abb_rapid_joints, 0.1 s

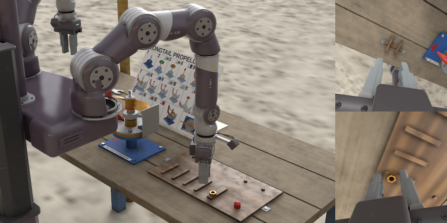R joints 20 53 26 99 -5 1 -138, 375 -301 70, 0 0 -100, 83 55 0, 32. L joints 34 34 -1 107 0 40 -18, 402 413 308, 0 0 -100, 26 -97 0, 30. Torso joints 858. Base. Camera -705 -1216 945, 64 64 -42, 71 -71 0
T_ROB_R: MoveAbsJ [19.7,53.1,26.1,99.3,-5.3,1.1,-137.8], vmax, fine, tool0;
T_ROB_R: g_MoveTo 31.6;
T_ROB_L: MoveAbsJ [33.5,34.3,-0.9,106.8,0.1,39.6,-18.4], vmax, fine, tool0;
T_ROB_L: g_MoveTo 30.2;
Set_torso [857.7];
Set_base [0.0,0.0,0.0];

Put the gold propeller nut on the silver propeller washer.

T_ROB_R: MoveAbsJ [23.0,56.1,25.8,93.7,-5.2,3.7,-137.8], vmax, fine, tool0;
T_ROB_L: MoveAbsJ [33.6,34.4,-0.8,106.8,0.1,39.4,-18.5], vmax, fine, tool0;
Set_torso [859.0];
